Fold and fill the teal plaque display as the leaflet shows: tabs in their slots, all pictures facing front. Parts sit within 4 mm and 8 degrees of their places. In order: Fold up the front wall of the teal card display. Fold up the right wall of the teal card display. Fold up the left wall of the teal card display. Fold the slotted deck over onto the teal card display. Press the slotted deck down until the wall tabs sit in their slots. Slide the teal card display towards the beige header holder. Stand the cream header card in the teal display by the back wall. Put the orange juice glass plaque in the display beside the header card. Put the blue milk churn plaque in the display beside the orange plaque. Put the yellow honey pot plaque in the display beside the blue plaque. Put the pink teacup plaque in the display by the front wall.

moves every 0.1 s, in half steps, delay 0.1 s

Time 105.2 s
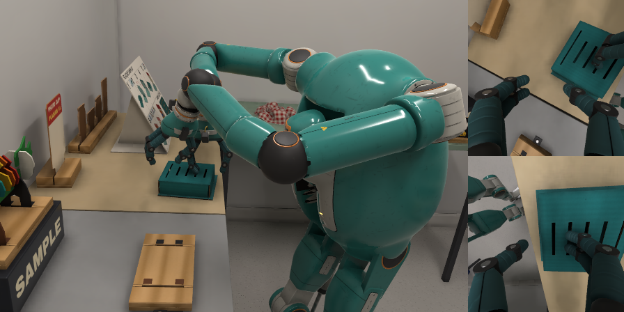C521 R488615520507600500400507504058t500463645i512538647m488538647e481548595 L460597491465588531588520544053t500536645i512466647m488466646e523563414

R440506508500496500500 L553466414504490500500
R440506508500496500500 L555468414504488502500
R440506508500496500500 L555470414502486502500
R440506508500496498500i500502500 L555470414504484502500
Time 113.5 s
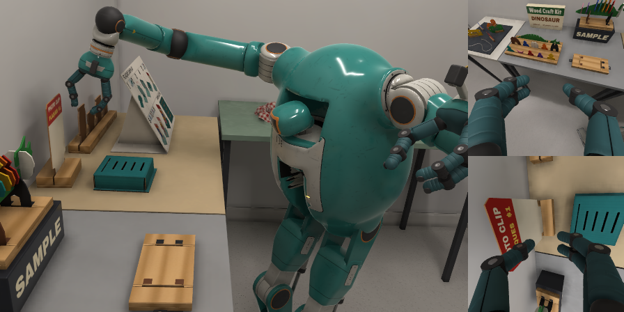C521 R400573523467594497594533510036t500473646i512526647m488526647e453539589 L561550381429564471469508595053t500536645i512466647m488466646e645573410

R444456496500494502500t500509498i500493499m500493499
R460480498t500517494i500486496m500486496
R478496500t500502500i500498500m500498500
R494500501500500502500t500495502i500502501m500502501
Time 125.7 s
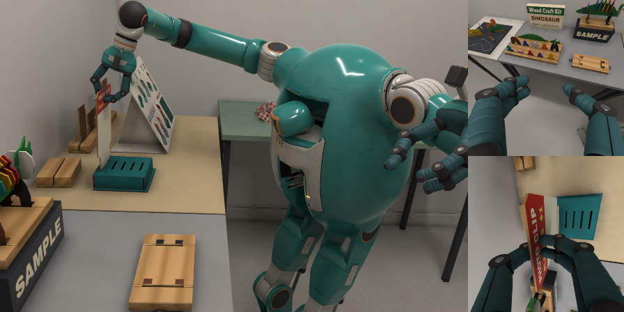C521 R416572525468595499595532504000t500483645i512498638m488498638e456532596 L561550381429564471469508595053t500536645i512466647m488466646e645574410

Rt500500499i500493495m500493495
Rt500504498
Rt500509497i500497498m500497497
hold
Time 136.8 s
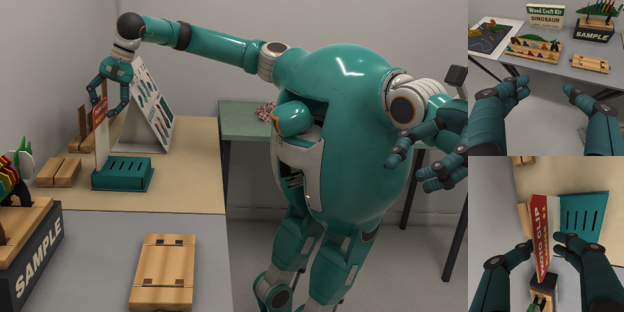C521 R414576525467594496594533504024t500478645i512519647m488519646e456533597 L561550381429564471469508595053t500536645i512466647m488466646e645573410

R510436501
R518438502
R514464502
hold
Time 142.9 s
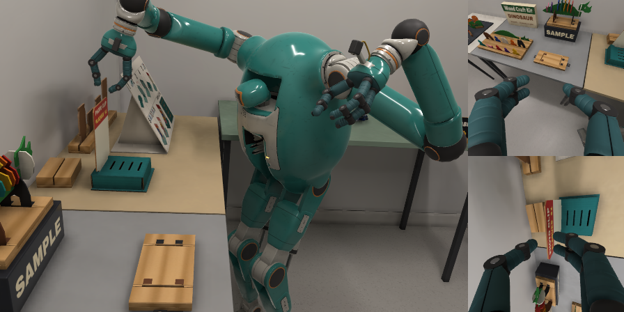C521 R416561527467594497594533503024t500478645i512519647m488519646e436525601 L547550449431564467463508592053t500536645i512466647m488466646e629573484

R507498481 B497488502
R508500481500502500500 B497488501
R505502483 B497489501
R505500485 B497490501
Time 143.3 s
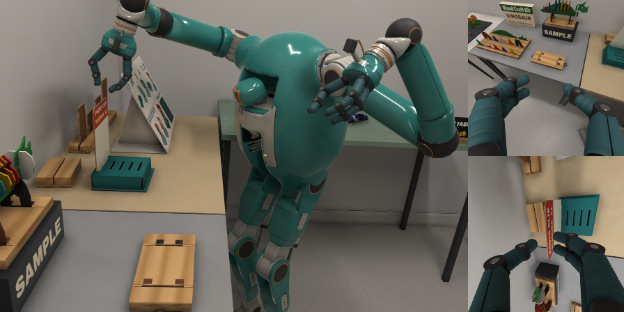C521 R416561527467594497594533503024t500478645i512519647m488519646e437525601 L546550454431564466462508592053t500536645i512466647m488466646e627573489

R507498483 B497490502
R507500483 B497490502
R505500487 B498491501
R502500488 B498492501
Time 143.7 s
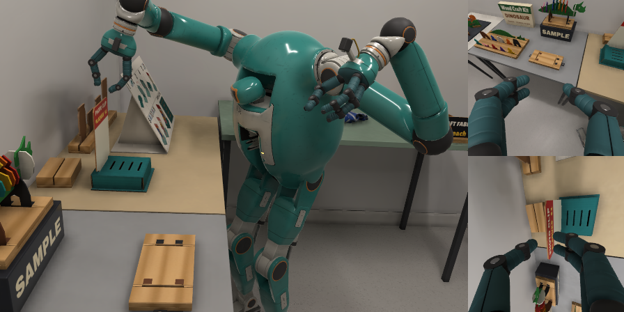C521 R416561527467594497594533503024t500478645i512519647m488519646e437524602 L545550458431564466462508592053t500536645i512466647m488466646e626573494

R505500487 B498493501
R507502487 B498493501
R504500491 B498494501
R502500492500502500500 B498494501
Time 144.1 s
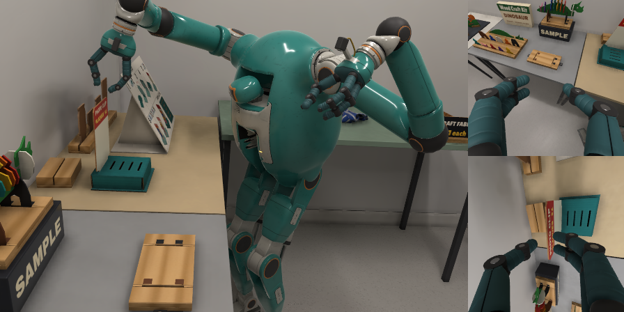C521 R415561527467594497594533503024t500478645i512519647m488519646e438524602 L544550461431564466462508592053t500536645i512466647m488466646e625573498

R503500493 B499495500
R503500493 B499496500
R502500492 B499497501
B499497501
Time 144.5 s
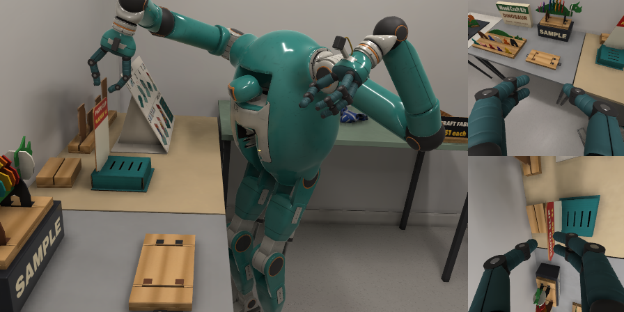C521 R415561528467594497594533503024t500478645i512519647m488519646e439524602 L543550463431564466461508592053t500536645i512466647m488466646e624573500

R503498496
hold
B500499500
hold
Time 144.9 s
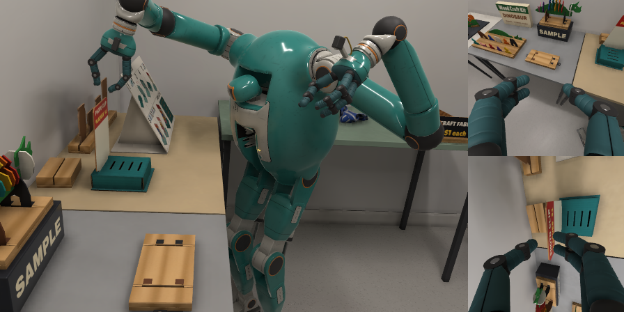C521 R415561528467594497594533503024t500478645i512519647m488519646e439524602 L543550464431564465461508592053t500536645i512466647m488466646e624573501

hold
hold
hold
R480502539510474500500
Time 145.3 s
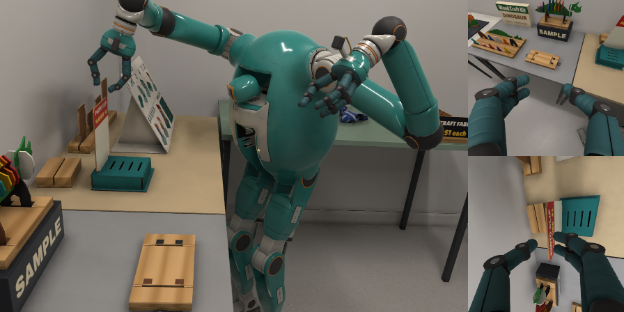C521 R415561528467594497594533503024t500478645i512519647m488519646e439524602 L543550464431564465461508592053t500536645i512466647m488466646e624573501

R460502580518448501500
R450502600522438502500
R454502599522438500500
R459502596524438501500
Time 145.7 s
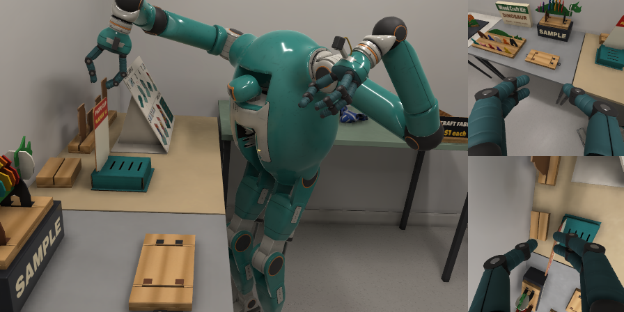C521 R408561541466594497588533535024t500478645i512519647m488519646e429524616 L543550464431564466461508592053t500536645i512466647m488466646e624573501

R461500596524436503500
R462500599524436501500
R466500601524438501500
R468502602524438501500
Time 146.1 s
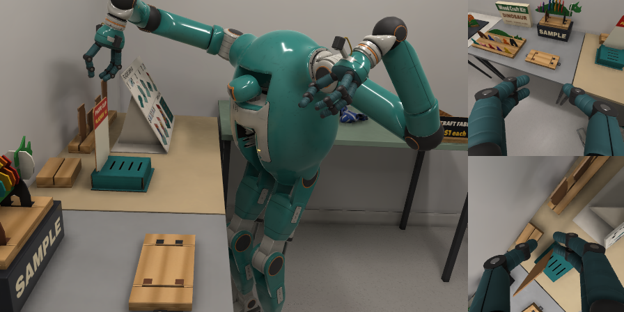C521 R400561563466594497560524576024t500478645i512519647m488519646e422524637 L543550464431564466461508592053t500536645i512466647m488466646e624573501

R470502602522436500500
R474502603522436500500
R476502603524436503500
R478504602524436503500
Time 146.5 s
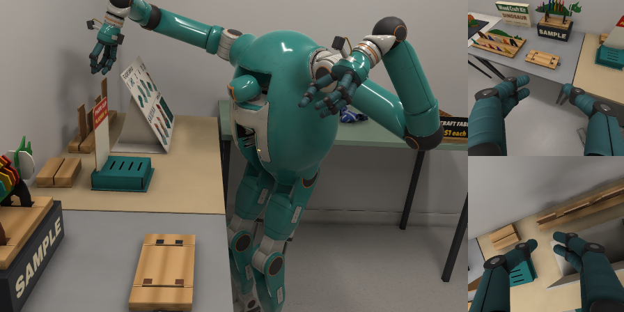C521 R393562585466594497517509598024t500478645i512519647m488519646e420525659 L543550464431564466461508592053t500536645i512466647m488466646e624573501

R480508602524436501500
R484510605524436501500
R484510605524438501500
R484512605524438501500
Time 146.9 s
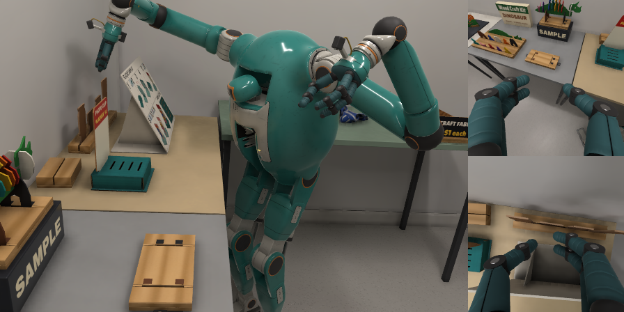C521 R389564608466594497470492595024t500478645i512519647m488519646e425525681 L543550464431564466461508592053t500536645i512466647m488466646e624573501

R486516603524436501500
R486518603522436502500
R486520603522436502500
R484522603524436501500
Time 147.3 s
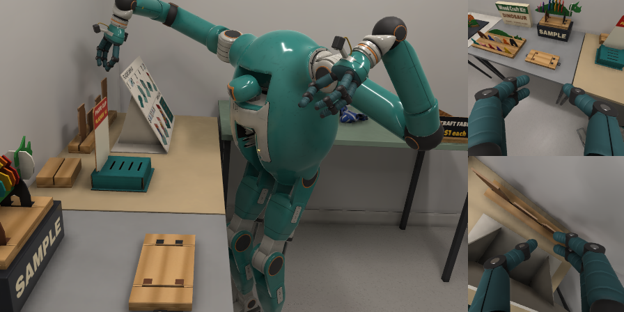C521 R386567630466594498431477568024t500478645i512519647m488519646e436523699 L543550464431564466461508592053t500536645i512466647m488466646e624573501

R482522602524436501500
R482524602524438501500
R480524600524440503500
R484526580518450501500
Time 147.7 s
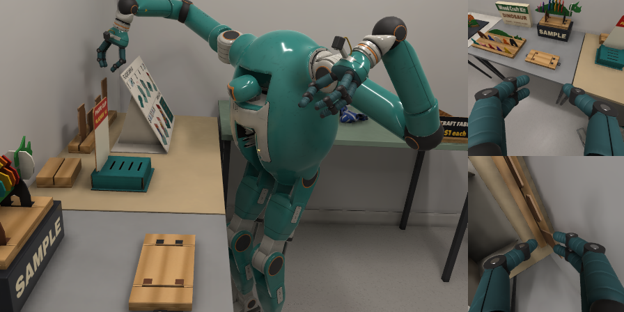C521 R382572653466594498409468524024t500478645i512519647m488519646e449519712 L543550464431564466461508592053t500536645i512466647m488466646e624573501

R489526555514464501500
R495518527508480500500
hold
hold
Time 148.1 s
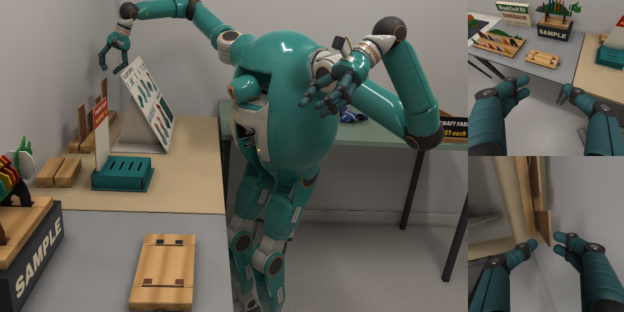C521 R379577665466594498406466495024t500478645i512519647m488519646e456517716 L543550464431564465461508592053t500536645i512466647m488466646e624573501

R500500500
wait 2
R486506497501502486500
R475512493501502472500
R469516490502500468500
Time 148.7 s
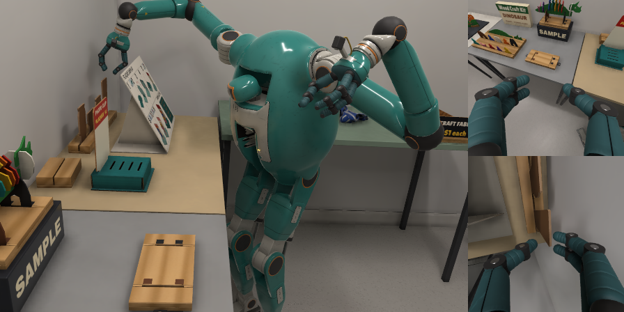C521 R378577666470595499405470495024t500478645i512519647m488519646e453518714 L543550464431564465461508592053t500536645i512466647m488466646e624573501

R469516492502500468500
R473516493502500470500
R477518493501500476500e450520454
R486522497501500486500
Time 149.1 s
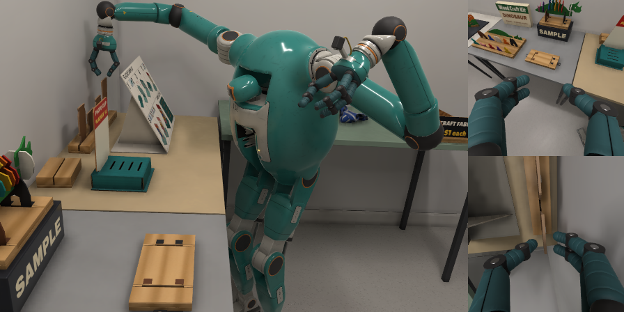C521 R372581664494600500400494495024t500478645i512519647m488519646e439525704 L543550464431564465461508592053t500536645i512466647m488466646e624573501

R494524499
R500532502
R498528500
R498528500500500500500
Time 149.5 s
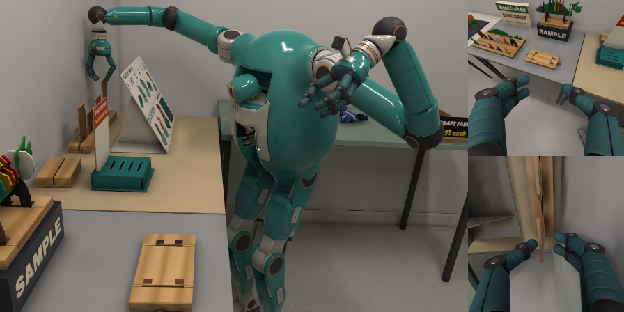C521 R371586663500600500400500495024t500478645i512519647m488519646e435527700 L543550464431564465461508592053t500536645i512466647m488466646e624573501

R498526500
R498516500
R500506500
hold
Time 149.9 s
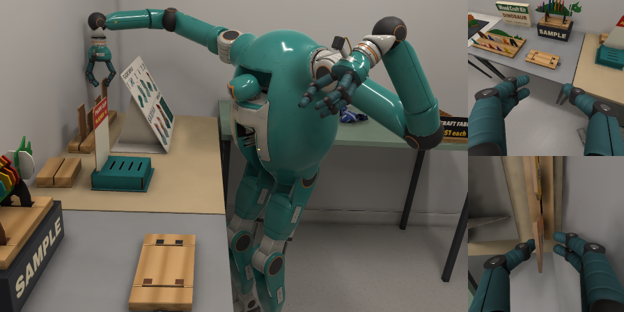C521 R370592663501600500400501494024t500478645i512519647m488519646e435528700 L543550464431564465461508592053t500536645i512466647m488466646e624573501

hold
hold
hold
Rt500503500i500491497m500491497
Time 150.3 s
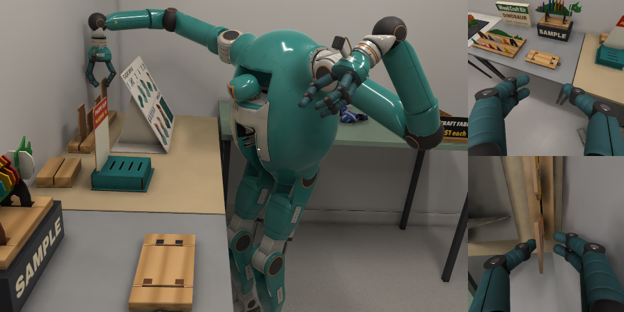C521 R370592663501600500400501495024t500478645i512519647m488519646e435528700 L543550464431564465461508592053t500536645i512466647m488466646e624573501

hold
Ri500491497m500491497
Ri500491496m500491496
Ri500491496m500491496
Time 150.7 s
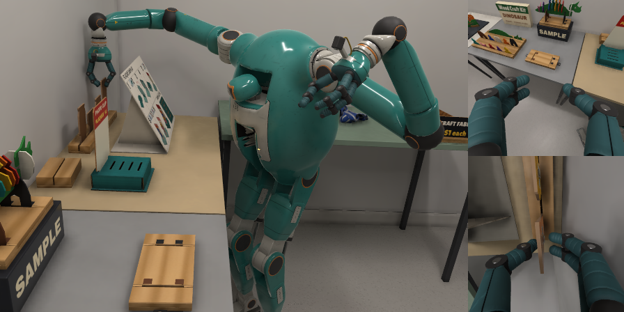C521 R370592663501600500400501495014t500480645i512511644m488511644e435528700 L543550464431564465461508592053t500536645i512466647m488466646e624573501

Ri500491496m500491496
Ri500492495m500492495
Ri500492495m500492495
Ri500492495m500492495
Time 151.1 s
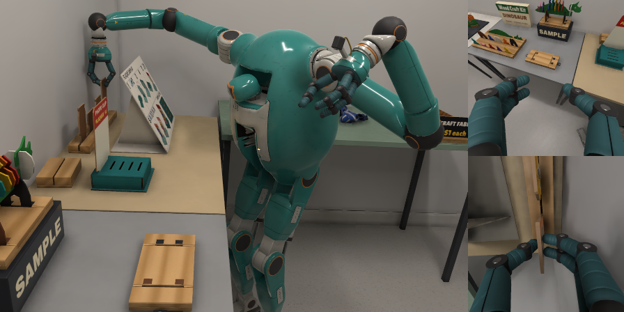C521 R370592663501600500400501495004t500480645i512502639m488502639e435528700 L543550464431564465461508592053t500536645i512466647m488466646e624573501

Rt500502500i500493495m500493496
Rt500504500i500492495m500493496
Rt500507499i500493495m500493496
Rt500510498i500493495m500493495
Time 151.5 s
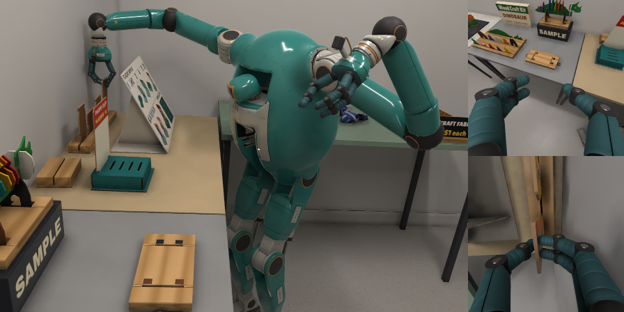C521 R370592663501600500400501495001t500478646i512496636m488496636e435528700 L543550464431564465461508592053t500536645i512466647m488466646e624573501

R498498500t500512497i500493496
R496494499t500513496m500493495
R496482499
R498466500
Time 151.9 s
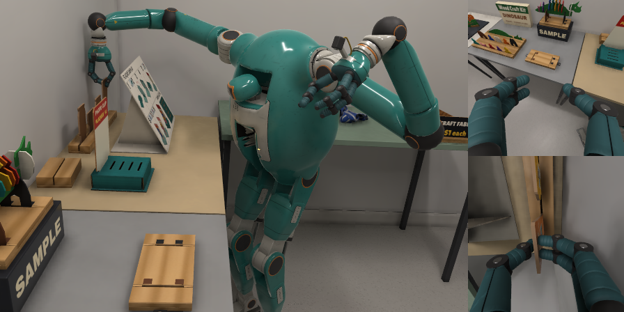C521 R370591663501600500400501495000t500478647i512495635m488496636e435528700 L543550464431564465461508592053t500536645i512466647m488466646e624573501

R501442496
R507424487500504502500
R513418464500510502500
R516420440500514502500
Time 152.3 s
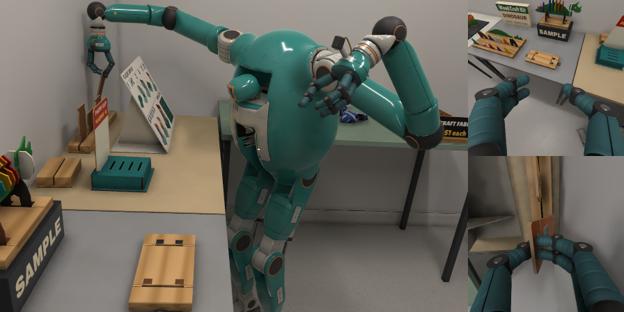C521 R370580662500600500400500496000t500479647i512495635m488495635e435526699 L543550464431564465461508592053t500536645i512466647m488466646e624573501

R517422426500518502500
R517424422499518504500
R518430418499518504500
R517436414499516504500
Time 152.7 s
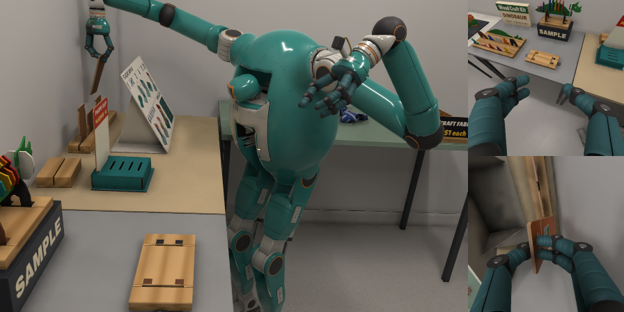C521 R374562648497600500400497508000t500479647i512495635m488495635e432524693 L543550464432564465461508592053t500536645i512466647m488466646e624573501

R514442409500516502500e476482436
R515446405500514502500e477476428
R514456399500512502500e484472426
R516462397499512504500e490466425
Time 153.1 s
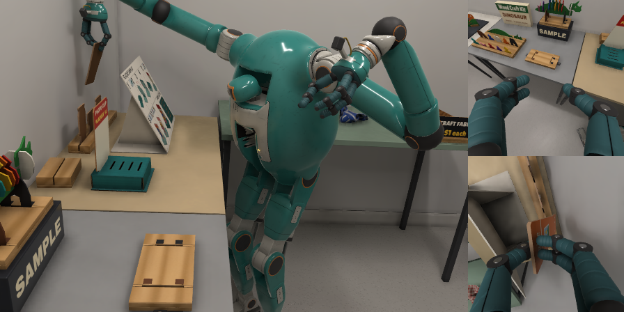C521 R377550628495600500402495520000t500479647i512495635m488495635e426520679 L543550464432564466461508592053t500536645i512466647m488466646e624573501

R516476395499512504500e495466424
R516484395499514504500e497476422
R521494394497514504500e495488422
R525506393497514504500e497496424
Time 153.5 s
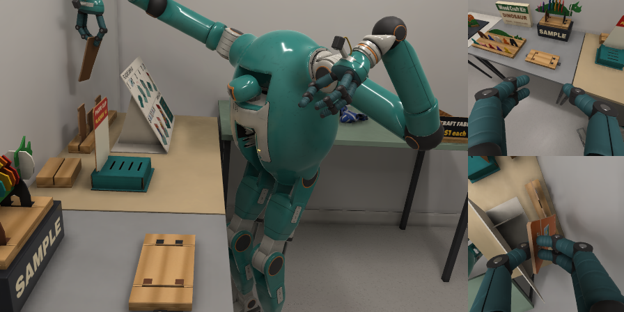C521 R381543605493600500405493529000t500479647i512495635m488495635e425513662 L543550464431564465461508592053t500536645i512466647m488466646e624573501

R530520398497518504500e499500431
R537526403497522506500
R546534409496528507500
R553546415495536507500
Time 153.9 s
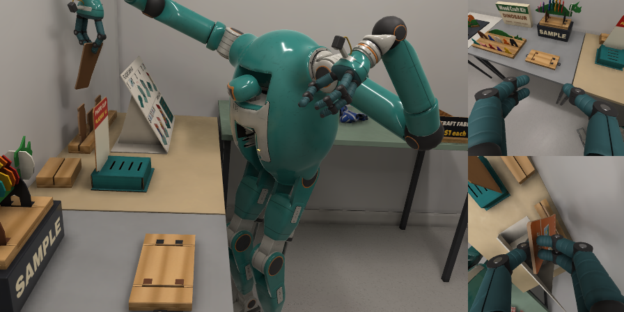C521 R387546583489599500410491542000t500479647i512495635m488495635e424513647 L543550464431564465461508592053t500536645i512466647m488466646e624573501

R560546422492544511500
R567546430489550512500
R573548437487558512500
R574548443485566513500
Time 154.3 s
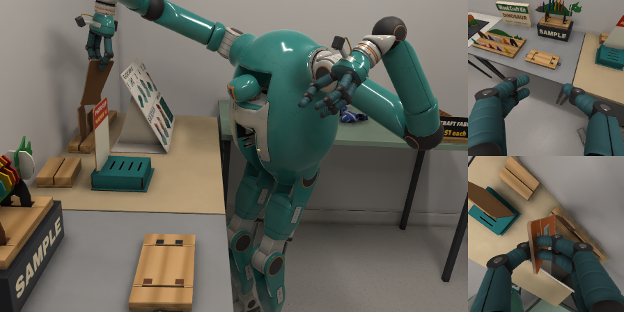C521 R400556566482598499428487568000t500479647i512495635m488495635e425515638 L543550464431564465461508592053t500536645i512466647m488466646e624573501

R571544451483568515500
R568538456479568514500
R563534461477568514500e513494464
R556530464475568513500
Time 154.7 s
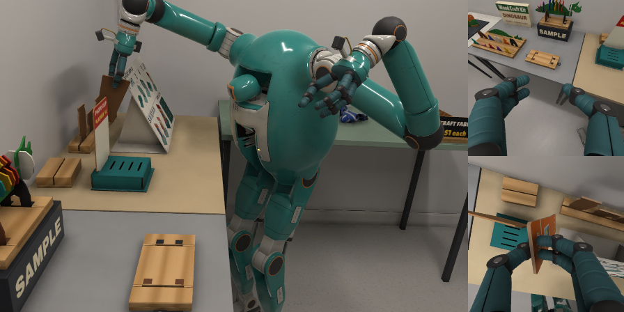C521 R416566555471596499471492595000t500479647i512495635m488495635e426516630 L543550464431564465461508592053t500536645i512466647m488466646e624573501

R552526465473568515500
R548524465471568515500
R541522465469566514500
R538522465467564514500
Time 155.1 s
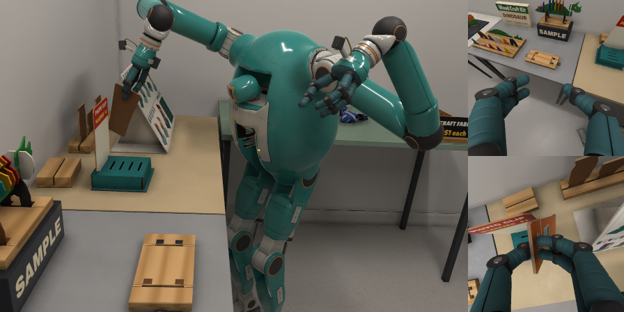C521 R427572547459591498521512597000t500479647i512495635m488495635e430515620 L543550464431564465461508592053t500536645i512466647m488466646e624573501

R534520464467562514500
R532520463465562513500
R526520460463562513500
R520520459459560512500
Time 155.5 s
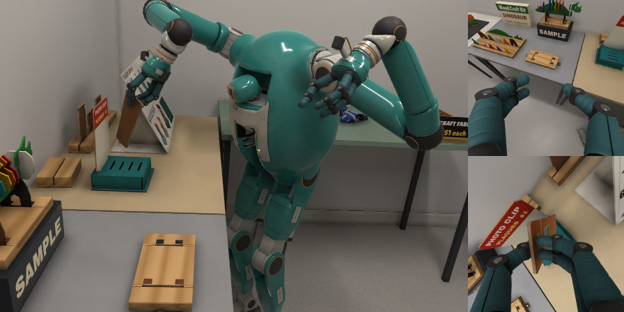C521 R434577539449586497559538572000t500479647i512495635m488495635e436517609 L543550464431564465461508592053t500536645i512466647m488466646e624573501

R516520458457558514500
R512518458458556514500
R505518462463548511500
R498518471472538509500
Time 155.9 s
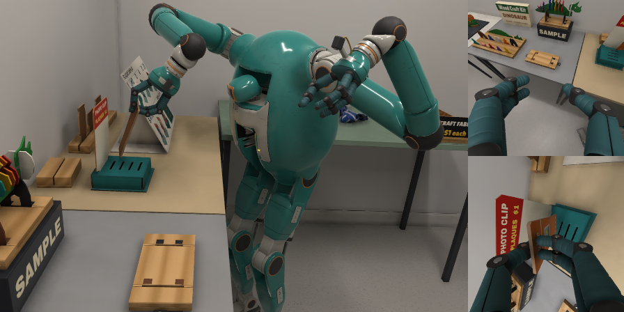C521 R438581530439579497576560526000t500479647i512495635m488495635e443522599 L543550464432564465461508592053t500536645i512466647m488466646e624573501

R491516484483522505500
R489512494493506503500
R492506500
hold
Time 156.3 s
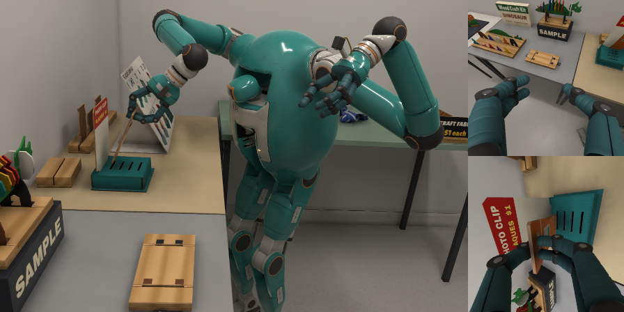C521 R436584525435576497576565503000t500479647i512495635m488495635e445526595 L543550464431564465461508592053t500536645i512466647m488466646e624573501

R500500500500500500500
hold
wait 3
R494512501502502502500
R487524502503502505500
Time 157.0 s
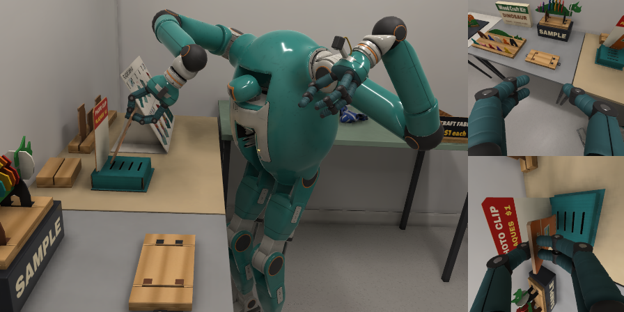C521 R436585526435576497576565503000t500479647i512495635m488495635e445526595 L543550464431564465461508592053t500536645i512466647m488466646e624573501

R494522501
R504512501
R508506500
R506504499
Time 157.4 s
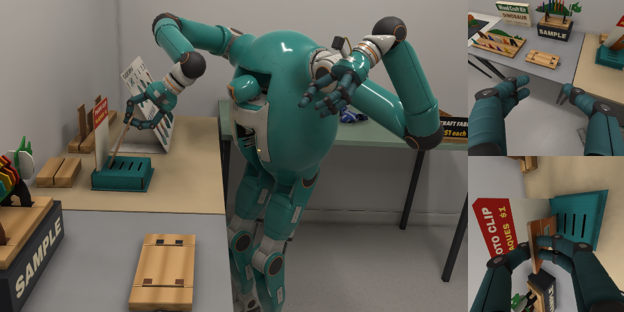C521 R435589526434575499575566503000t500479647i512495635m488495635e445528594 L543550464431564465461508592053t500536645i512466647m488466646e624573501

R504502501
R504502501500500498500
R498498500501500494500
R488494500500500488500
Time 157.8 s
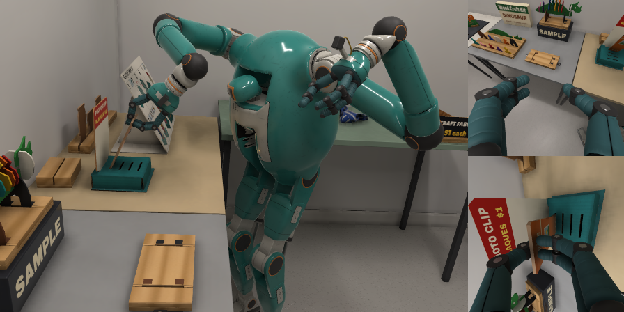C521 R436589526434575499575566503000t500479647i512495635m488495635e446529594 L543550464431564465461508592053t500536645i512466647m488466646e624573501

R473490501500500478500
R465488499501500472500
R459490500502500470500
R460492498502500468500
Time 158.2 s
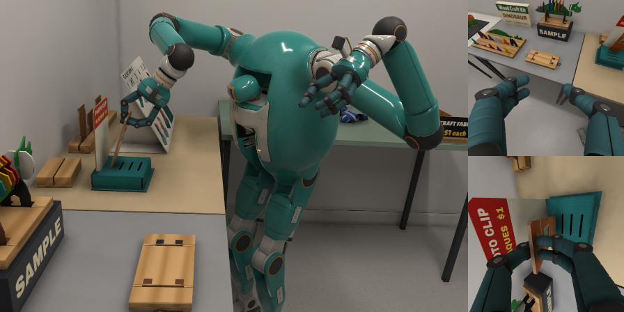C521 R432587526446584500584554504000t500479647i512494635m488495635e442528597 L543550464431564465461508592053t500536645i512466647m488466646e624573501

R462496499501500472500
R467500500500500478500
R482502500
hold
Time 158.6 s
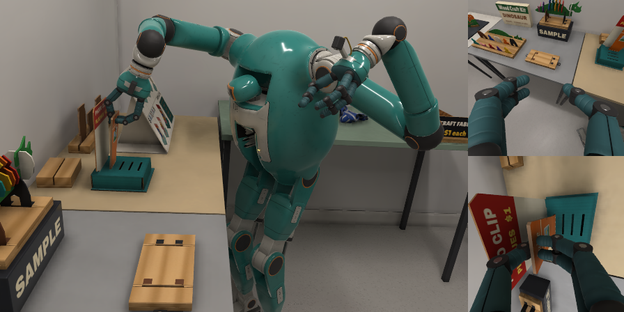C521 R424587525464593501593535504000t500479647i512494635m488495635e439530600 L543550464431564465461508592053t500536645i512466647m488466646e624573501

R500500500500500500500
hold
hold
hold
